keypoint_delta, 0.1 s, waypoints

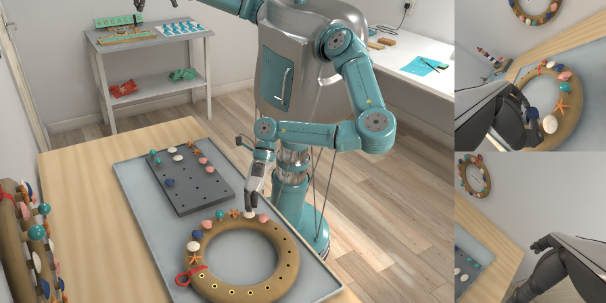R -225 285 1232, 0 100 0, -89 0 -45, 96, tips 15 -12 123, 21 106 124, 4 106 125. L 71 727 771, -1 100 -2, 27 2 96, 14, tips 17 -27 106, 17 -67 108, 7 -44 66. Base. Camera 820, 0 57 82, 100 0 0

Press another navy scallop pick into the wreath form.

R500500501500501498500501498 L550510470499500486505501514t500498499i500502499m500500501 B501501500
